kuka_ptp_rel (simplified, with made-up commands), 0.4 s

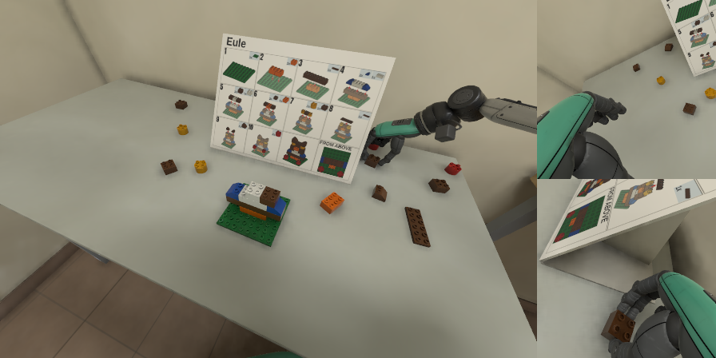R joints 125 71 -119 79 127 -52 -52, 603 -404 21, 1 0 -100, 71 71 1, 30, tips 15 23 125, 24 68 125, 7 67 126, -10 40 66, -22 39 60. L joints 121 70 -56 106 91 -100 27, 498 299 333, 0 -1 -100, -99 17 0, 96, tips 15 12 123, 21 -106 124, 4 -106 125, -13 -107 122, -28 -104 102. Torso joints 116. Base. Head -9 29. Camera 222 -14 383, 67 -14 -73, -15 -99 5

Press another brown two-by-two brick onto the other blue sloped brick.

R: PTP_REL {A1 0.94, A2 0.55, A3 1.50, A4 -0.55, A5 0.59, A6 -4.09, A7 -2.69}
R: GRIP(12.1)
R: SET_thumb({thumb_x 1.7, thumb_y 19.2, thumb_z -6.6})
R: SET_index({index_x -1.2, index_y -7.8, index_z -2.2})
R: SET_middle({middle_x -0.4, middle_y -8.6, middle_z -4.0})
R: SET_ring({ring_x 0.0, ring_y 0.1, ring_z -1.4})
R: SET_little({little_x 0.3, little_y 0.1, little_z -2.0})
